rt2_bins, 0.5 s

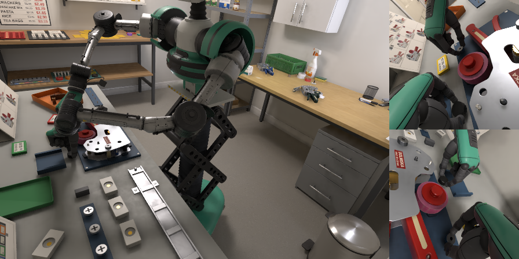R 504 -93 18, -1 0 -100, 74 67 -1, 7, tips 15 31 124, 16 61 125, 6 44 72, -10 40 64, -21 39 58. L 553 60 15, 0 0 -100, -16 99 0, 13, tips 15 -27 124, 15 -66 125, 7 -44 70, -10 -40 62, -21 -40 56. Base. Camera 632 815 537, -54 -67 -51, -81 58 10

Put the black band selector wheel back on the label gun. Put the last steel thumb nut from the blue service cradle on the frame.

0 128 135 163 128 128 131 255 128 129 128 128 127 128 128 128 124 128 128 124 129 129 125 125 136 172 128 128 114 255 128 128 128 128 129 127 128 128 125 128 128 125 127 127 125 128 128 128
